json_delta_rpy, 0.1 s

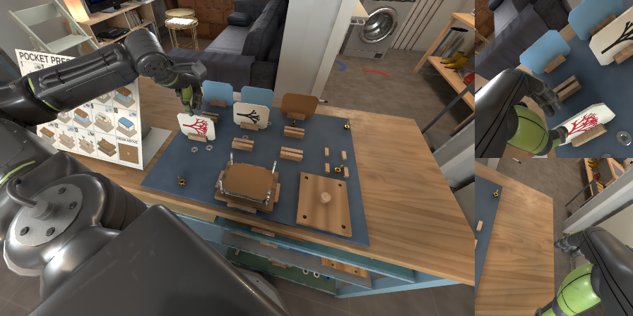R 457 -158 296, 0 0 -100, 100 0 0, 96, tips 15 -12 123, 21 106 124, 4 106 125, -13 107 122, -28 104 102. L 386 456 134, 0 0 -100, -93 -37 1, 20, tips 15 -29 124, 23 -64 125, 6 -64 125, -10 -40 66, -21 -39 59. Base. Head 38 50. Camera 82 48 483, 51 39 -77, 61 -79 0

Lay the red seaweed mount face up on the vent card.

{"left": {"position": {"x": 0.1, "y": 0.9, "z": -9.8}, "rotation": {"roll": -0.2, "pitch": -0.1, "yaw": 0.0}, "grip": 0.12, "thumb": {"thumb_x": -0.1, "thumb_y": -2.5, "thumb_z": 0.0}, "index": {"index_x": 0.0, "index_y": 2.0, "index_z": 0.0}, "middle": {"middle_x": 0.0, "middle_y": 2.0, "middle_z": 0.0}}}
